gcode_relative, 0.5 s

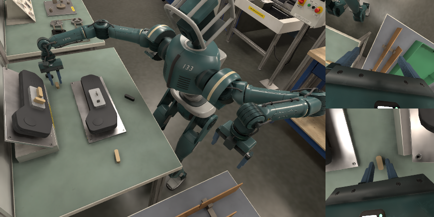R 533 -488 31, 6 28 -96, 98 -20 0, 31. L 238 415 222, 0 0 -100, 0 100 0, 110. Base. Camera 738 535 881, -49 -47 -73, -76 63 11

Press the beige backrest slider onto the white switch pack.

T1 G91 G1 X0.1 Y0.4 Z-6.2 A0.0 B0.0 C0.0 S0.0
